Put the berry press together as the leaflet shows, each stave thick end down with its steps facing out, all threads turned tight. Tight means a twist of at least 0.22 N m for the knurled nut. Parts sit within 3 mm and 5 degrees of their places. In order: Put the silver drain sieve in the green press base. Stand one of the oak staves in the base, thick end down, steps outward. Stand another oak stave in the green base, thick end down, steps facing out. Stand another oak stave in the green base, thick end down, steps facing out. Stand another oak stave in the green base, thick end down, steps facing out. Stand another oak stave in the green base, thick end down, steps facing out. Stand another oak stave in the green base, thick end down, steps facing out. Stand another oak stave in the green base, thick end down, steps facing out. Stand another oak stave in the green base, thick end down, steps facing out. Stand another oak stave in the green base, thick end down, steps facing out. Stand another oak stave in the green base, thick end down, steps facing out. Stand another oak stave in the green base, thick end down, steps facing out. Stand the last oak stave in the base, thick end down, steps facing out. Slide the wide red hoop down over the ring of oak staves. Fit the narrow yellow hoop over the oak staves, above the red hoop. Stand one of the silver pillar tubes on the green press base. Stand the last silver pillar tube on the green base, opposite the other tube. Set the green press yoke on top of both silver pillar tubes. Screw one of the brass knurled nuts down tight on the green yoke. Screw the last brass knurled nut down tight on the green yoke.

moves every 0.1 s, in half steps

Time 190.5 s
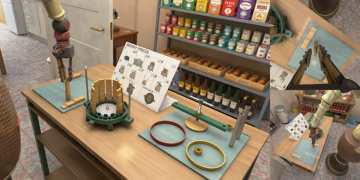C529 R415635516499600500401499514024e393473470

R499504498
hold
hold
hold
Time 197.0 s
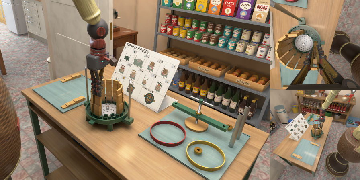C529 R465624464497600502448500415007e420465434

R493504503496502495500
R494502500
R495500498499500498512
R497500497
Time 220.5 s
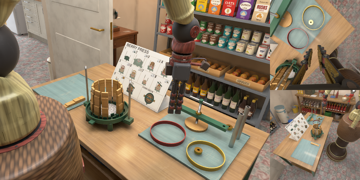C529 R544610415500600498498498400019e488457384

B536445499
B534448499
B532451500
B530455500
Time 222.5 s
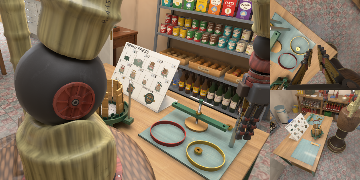C529 R589610385500600498497498400019e533457354

B500500510
B500500523
B500500537
B500500549
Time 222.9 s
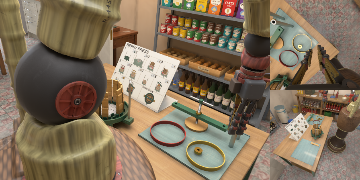C529 R585610393500600498504498400019e530457358

B500500559
B500500567
B500500571
B500500572
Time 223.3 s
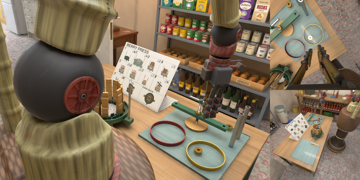C529 R567610415500600498523498403019e521457370

B500500571
B500500566
B500500557
B500500546
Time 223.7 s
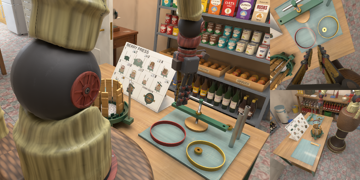C529 R546610432501600498542498409019e510457379

B500500534
B500500520
hold
hold
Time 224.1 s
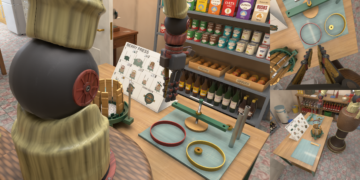C529 R538610437501600498548498413019e506457382

hold
hold
hold
R476500505500504500525
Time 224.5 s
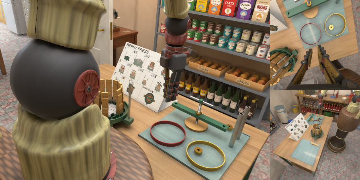C529 R539610437501600498548498412019e506457382

R449504513500512500500
R415512518501530502500
R386518521500548504500
R370520514500560504500
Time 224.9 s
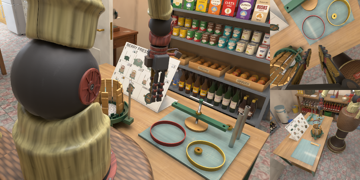C529 R521613441499600498528498404031e498458386

R365520506502568506500
R364520500502574506500
R366518499503578507500
R367520501503580507500
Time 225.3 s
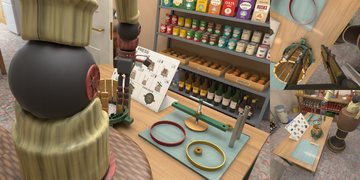C529 R492618443496600500474499403044e485458389

R368520509503580507500
R370524519505582507500
R376526529507582506500
R390528543507576506500
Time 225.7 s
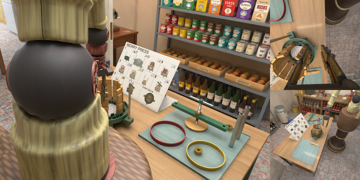C529 R463624447496600506423501436044e469461394

R405528553505570507500
R416530561504568505500
R425532570506568504500
R427536578507568502500
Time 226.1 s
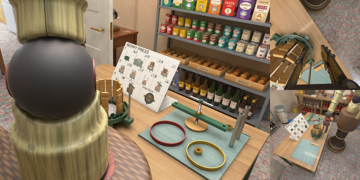C529 R444632460499599511401500484044e456470403

R431540587507570502500
R436542598507572502500
R440546605506572500500
R444548610506568500500
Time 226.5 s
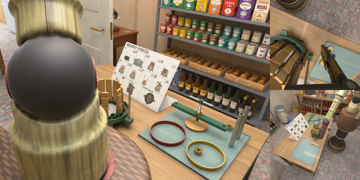C529 R430642481506599512407501537044e445488413

R451548605506558500500
R461544593506548498500
R476532565506528500500
R487518537504510500500
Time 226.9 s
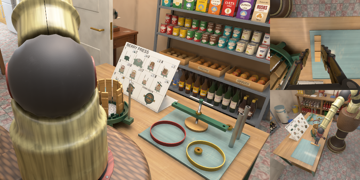C529 R420653501512599511426502567044e438509422

R495504515
R499498503503500501500
R502496499503500501500
hold
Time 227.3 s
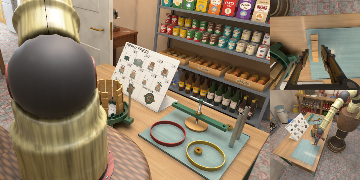C529 R420654503512599512426501568044e438511423

hold
hold
R500496500
hold
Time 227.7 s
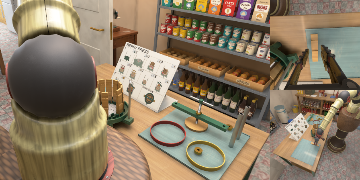C529 R420654504512599512426500568044e438511423

hold
R501496497
R503506497
R503518497
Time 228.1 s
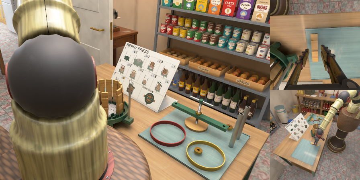C529 R420656504512599512426500568044e438512423

R503530497
R504534499
R506528498
R504516500503500501474
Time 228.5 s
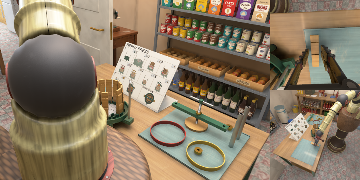C529 R421663504512599512426500568044e438518425

R504506499
hold
hold
hold
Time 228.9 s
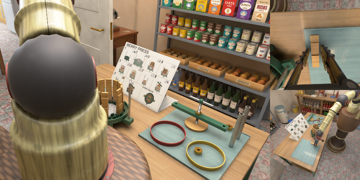C529 R421664504511598513426500568039e438519425

hold
hold
hold
hold
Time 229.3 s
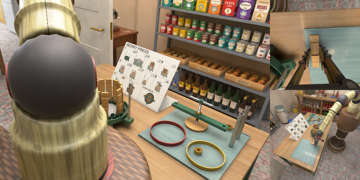C529 R421664504511598513426500568028e438519425

hold
R500492496
R500482496
R500468494499500498500
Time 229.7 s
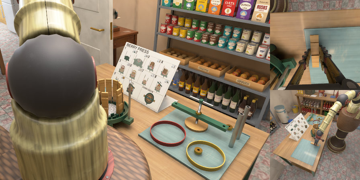C529 R421662504511598513426500568028e438518425

R505452479494494496500
R509444458486486492500
R516440436473472485500
R520440419461458477500
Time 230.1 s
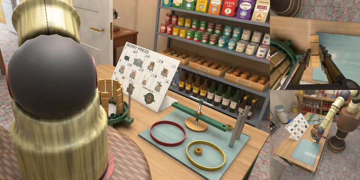C529 R424650494518598502417515554028e438508422

R519444413455452473500
R520450415452450471500
R523456416452450471500
R526458419452450471500
